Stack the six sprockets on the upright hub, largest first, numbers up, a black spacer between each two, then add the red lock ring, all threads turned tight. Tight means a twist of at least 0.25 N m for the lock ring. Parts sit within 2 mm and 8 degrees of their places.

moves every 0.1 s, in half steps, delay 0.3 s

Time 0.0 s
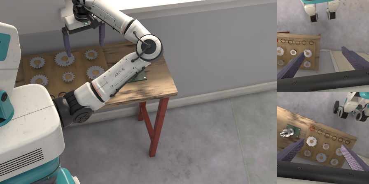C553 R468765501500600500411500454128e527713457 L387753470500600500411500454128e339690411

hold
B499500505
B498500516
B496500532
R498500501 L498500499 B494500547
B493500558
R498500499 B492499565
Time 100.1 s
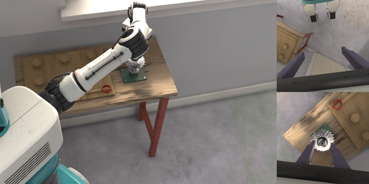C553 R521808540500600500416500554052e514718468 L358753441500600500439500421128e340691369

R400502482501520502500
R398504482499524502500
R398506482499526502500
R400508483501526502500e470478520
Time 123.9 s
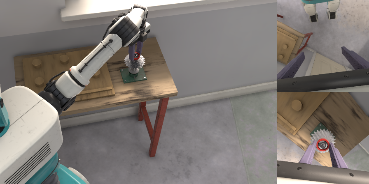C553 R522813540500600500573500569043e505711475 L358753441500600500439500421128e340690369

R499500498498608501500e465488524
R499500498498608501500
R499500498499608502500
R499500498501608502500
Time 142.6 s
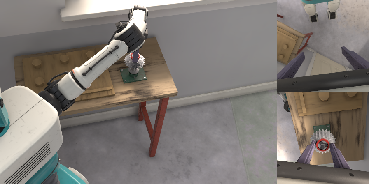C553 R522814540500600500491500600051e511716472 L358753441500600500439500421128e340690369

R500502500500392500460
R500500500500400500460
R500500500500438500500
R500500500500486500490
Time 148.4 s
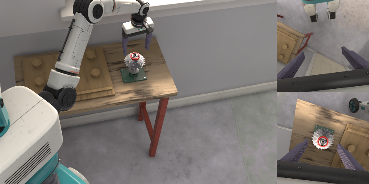C553 R522802540500600500408500461100e474703491 L358753441500600500439500421128e340690369

R500480500
hold
hold
hold
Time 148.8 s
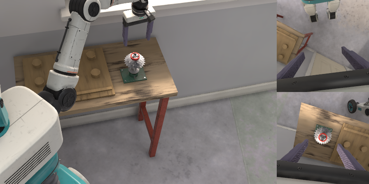C553 R522788540500600500408500461100e472698487 L358753441500600500439500421128e340690369

hold
hold
hold
hold
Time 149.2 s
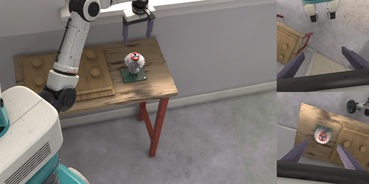C553 R522787540500600500408500461100e472698487 L358753441500600500439500421128e340690369

hold
hold
hold
hold
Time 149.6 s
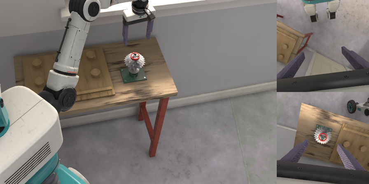C553 R522787540500600500408500461100e472698487 L358753441500600500439500421128e340690369

done
